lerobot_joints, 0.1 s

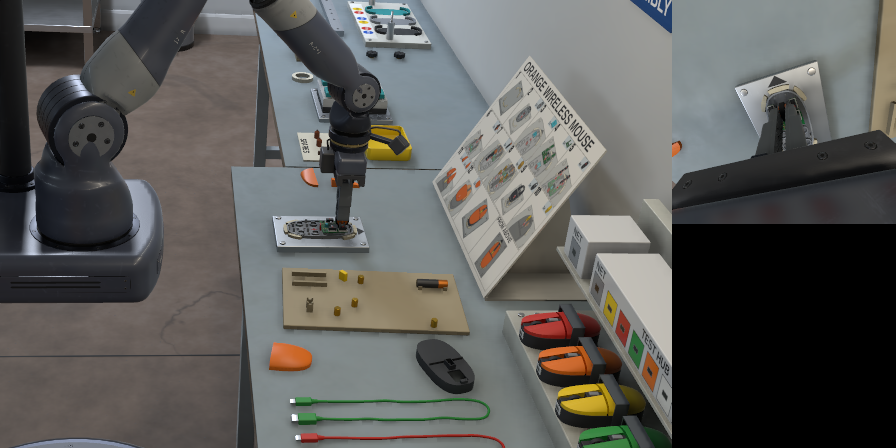R joints -16 44 93 0 43 18, 480 124 851, 0 0 -100, -2 -100 0, 7. Torso joints 503. Base. Camera 176 -1511 1697, 16 87 -46, 99 -14 8
{"j1.pos": -16.4, "j2.pos": 43.8, "j3.pos": 93.4, "j4.pos": -0.1, "j5.pos": 42.8, "j6.pos": 17.6, "grip.pos": 7, "t1.pos": 502.7, "forward.pos": 0.0, "left.pos": 0.0, "turn_left.pos": 0.0}

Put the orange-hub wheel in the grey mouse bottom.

{"j1.pos": -16.4, "j2.pos": 44.4, "j3.pos": 93.4, "j4.pos": -0.1, "j5.pos": 42.2, "j6.pos": 17.6, "grip.pos": 0, "t1.pos": 502.7, "forward.pos": -0.1, "left.pos": 0.0, "turn_left.pos": 0.0}
